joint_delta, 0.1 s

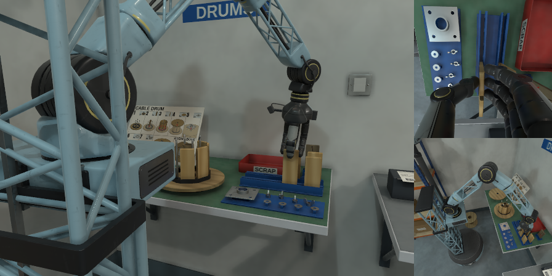R joints 19 43 -17 94 25 47 -44, 694 -339 973, 7 10 -99, 99 -10 6, 7, tips 0 -19 176, 30 10 178, 0 12 178, -30 13 178. Torso joints 565. Base. Camera -392 -371 1231, 93 30 -20, 30 -95 -1

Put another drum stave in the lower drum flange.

R471472498509486515523493t500526488i500487494m500490495r500487494 B500500500
